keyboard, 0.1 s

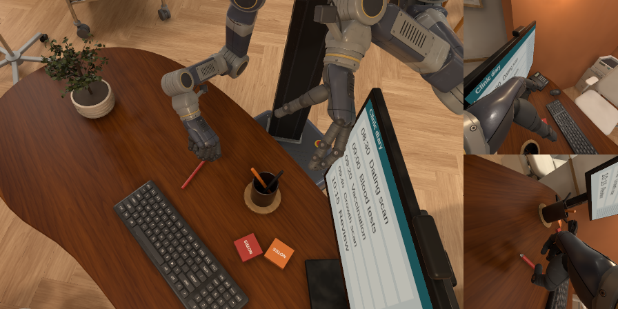R -66 905 525, -20 91 -36, 84 -3 -54, 13, tips 18 27 107, 18 66 108, 6 43 75, -10 40 66, -22 39 60. L 131 507 340, -63 73 -27, -46 -7 88, 96, tips 15 12 123, 21 -106 124, 4 -106 125, -13 -107 122, -28 -104 102. Camera 1696, 2 86 51, 100 -3 0

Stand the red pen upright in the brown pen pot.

R> f9 x1
